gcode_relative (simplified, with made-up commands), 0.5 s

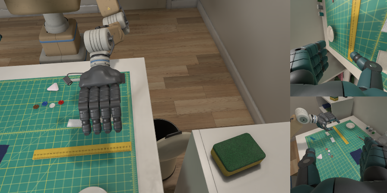R 604 -74 1032, 42 71 -57, 86 -52 -1, 156, tips 0 -96 181, 43 93 184, 14 93 184, -14 93 184, -43 93 184. L 759 291 856, 83 1 -55, -55 0 -83, 79, tips 0 54 180, 43 -51 183, 14 -51 183, -14 -51 183, -43 -51 183. Camera 1143 380 1423, -65 6 -76, 10 100 -1

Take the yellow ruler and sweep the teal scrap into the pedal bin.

T1 G91 G1 X0.0 Y-0.8 Z-0.1
T2 G91 G1 X45.8 Y-59.3 Z0.2 A0.3 B-0.6 C-1.0 S79.7
